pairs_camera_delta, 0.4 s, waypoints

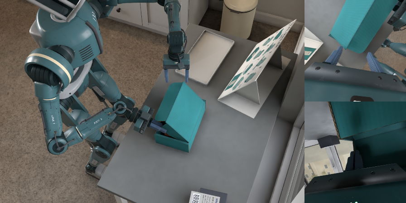R 51 119 1626, 90 43 -4, 40 -79 47, 2. L 108 -98 1671, 6 74 67, -100 0 9, 75. Base. Camera 2322, -5 -56 -83

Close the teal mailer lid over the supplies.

R: position x=+0 y=+0 z=+0 rotation rx=+0.2 ry=-0.1 rz=+0.4 grip=-2 | L: position x=+9 y=+43 z=-30 rotation rx=+16.4 ry=+2.1 rz=+19.5 | base forward=+0 left=+0 turn_left=+0.0
